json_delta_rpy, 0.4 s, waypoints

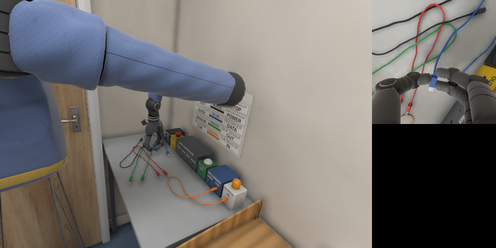R 624 145 60, 8 2 -100, 97 25 8, 6, tips 0 -16 159, 15 11 160, -15 13 160. Base. Camera 103 -672 612, 62 69 -37, 76 -64 9

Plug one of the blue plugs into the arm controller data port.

{"arm": {"position": {"x": -27.0, "y": -58.3, "z": -3.3}, "rotation": {"roll": -0.7, "pitch": 1.6, "yaw": 37.7}, "grip": 0.00, "thumb": {"thumb_x": 0.0, "thumb_y": 15.5, "thumb_z": -9.3}, "index": {"index_x": 0.0, "index_y": -12.4, "index_z": -7.4}, "middle": {"middle_x": 0.0, "middle_y": -12.8, "middle_z": -7.8}}, "base": {"forward": 0.0, "left": 0.1, "turn_left": 0.0}}
